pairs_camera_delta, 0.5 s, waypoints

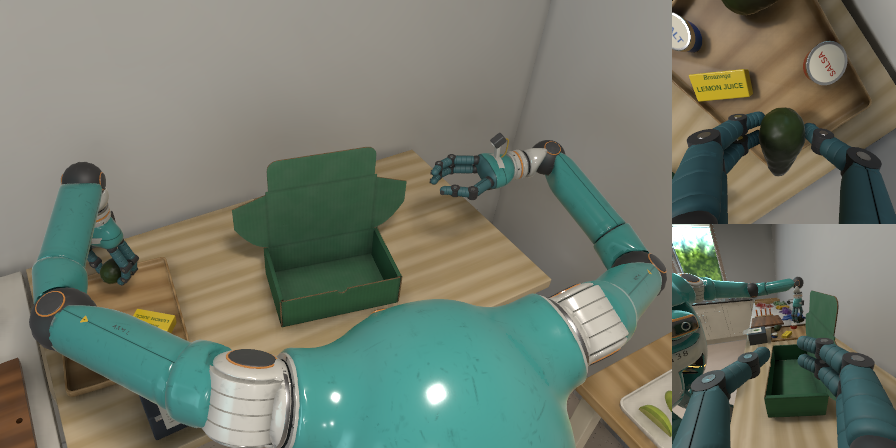R 214 -83 1227, -96 23 -17, -28 -64 71, 30, tips 0 -24 145, 12 22 146, -12 23 147. L -461 97 1256, -3 74 67, -94 -25 23, 40, tips 0 28 145, 12 -28 147, -12 -29 146. Base. Camera 1028, 3 -74 -67

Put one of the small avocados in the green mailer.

R: position x=+0 y=+0 z=+0 grip=+1 thumb thumb_x=+0 thumb_y=+0 thumb_z=+0 index index_x=+0 index_y=+0 index_z=+0 middle middle_x=+0 middle_y=+0 middle_z=+0 | L: position x=+113 y=-19 z=-26 rotation rx=+0.1 ry=-3.4 rz=-3.7 grip=-15 thumb thumb_x=+0 thumb_y=-8 thumb_z=-2 index index_x=+0 index_y=+6 index_z=-1 middle middle_x=+0 middle_y=+6 middle_z=-2 | base forward=+0 left=+0 turn_left=+0.0
